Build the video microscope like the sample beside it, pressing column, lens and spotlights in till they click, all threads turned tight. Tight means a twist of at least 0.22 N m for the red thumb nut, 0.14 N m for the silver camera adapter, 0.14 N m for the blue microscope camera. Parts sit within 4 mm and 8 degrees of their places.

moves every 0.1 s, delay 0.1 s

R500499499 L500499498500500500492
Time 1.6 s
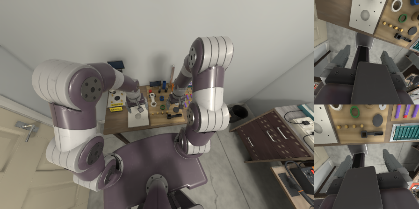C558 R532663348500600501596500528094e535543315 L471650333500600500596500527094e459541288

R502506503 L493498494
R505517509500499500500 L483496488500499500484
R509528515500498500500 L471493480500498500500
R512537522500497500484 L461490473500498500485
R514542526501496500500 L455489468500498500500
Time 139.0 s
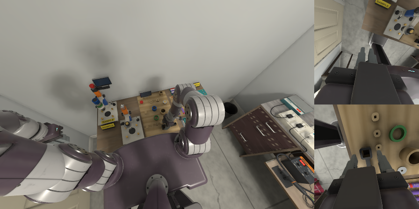C558 R518719332477597493472500596060e533595324 L393631279500600500591500541013e441530255

R500502499
R499508498
R499513497
R499514497
R498511499
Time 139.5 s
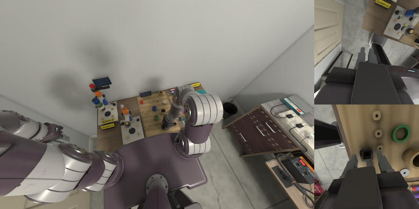C558 R517723331477597493472500596060e533598324 L393631279500600500591500541013e441530255

R499506499
hold
hold
R500499500500500500460
R500499500500500500460
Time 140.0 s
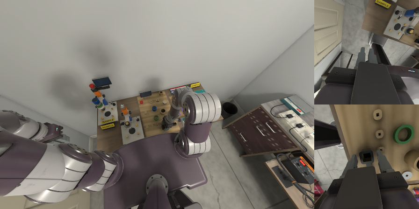C558 R517725331477597493472500596060e532601323 L393631279500600500591500541013e441530255

R500499499500500500460
R501499499500500500490
R501500500500500500490
R501500500500500500490
hold
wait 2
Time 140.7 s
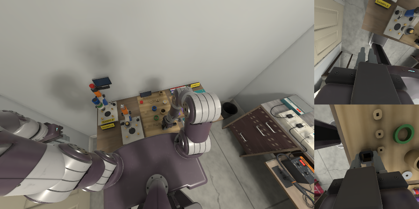C558 R517725331477597493472500596038e532601324 L393631279500600500591500541013e441530255

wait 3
R499500500
hold
hold
R499487500
R498473500
R492460501
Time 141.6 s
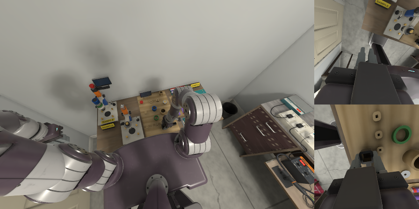C558 R516722331477597494473500596038e532599323 L393631279500600500591500541013e441530254

R486453501
R479451502
R474453504e484458493 Le500500499
R470455505
R467457506
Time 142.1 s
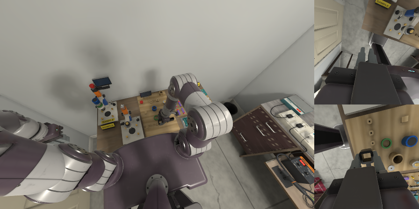C558 R506698334477597494473499596038e527577320 L393631279500600500591500541013e441530255

R465459506
R463461507
R462462507
R460463508
R459464508
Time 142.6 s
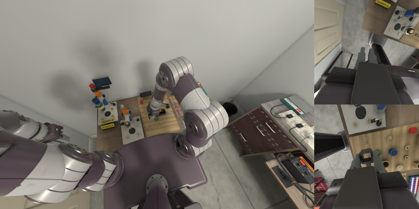C558 R487678337477597494473500596038e517559317 L393631279500600500591500541013e441530255

R459466508
R458467508500499500500
R457467509
R457468509
R457470509
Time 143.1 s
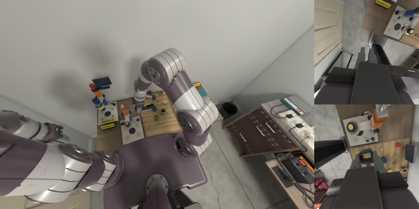C558 R465660341477597493472500596038e509551313 L393631279500600500591500541013e441530255

R456472509
R456474509
R461479508
R469486506
R481498503
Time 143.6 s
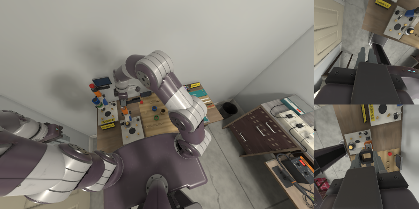C558 R442647346477597493472500596038e500552312 L393631279500600500591500541013e442530255

R493508501
R500508500
hold
hold
hold
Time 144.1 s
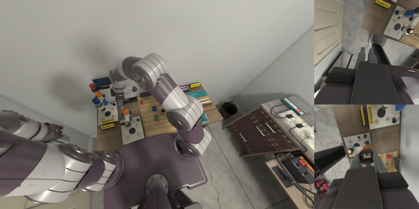C558 R438649346477597493472500596038e497555313 L393631279500600500591500541013e442530255

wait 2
R502499499
R503499498
hold
R502498499
hold
